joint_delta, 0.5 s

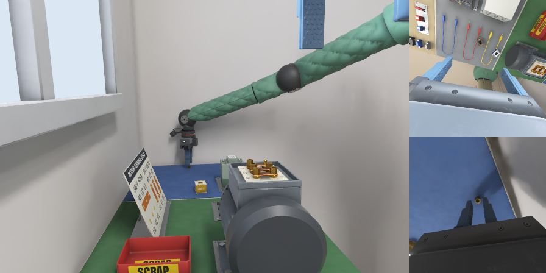R joints 52 52 -60 34 79 -71 -2, 794 -865 33, 0 0 -100, -35 -94 0, 24. L joints 81 60 -75 110 88 -97 48, 734 348 432, 0 0 -100, 0 -100 0, 110. Torso joints 870. Base. Camera 861 558 389, -10 -98 -16, -99 11 -3

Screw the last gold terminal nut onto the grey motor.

R497481505465499511480476 L500500500501500500500500 B500500500
